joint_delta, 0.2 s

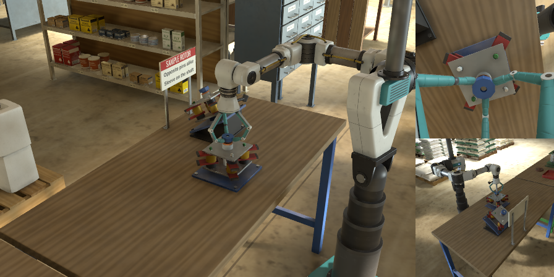R joints 94 -6 -92 92 91 -88 -48, 464 238 124, -1 1 -100, -83 56 1, 38, tips 0 -27 167, 20 13 166, -21 14 167. Torso joints 333. Base. Camera -650 1309 988, 66 -58 -48, -66 -75 -1

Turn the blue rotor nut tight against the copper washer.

R509504494507503507918485t500516492i480488489m520486488 T498 B500500500
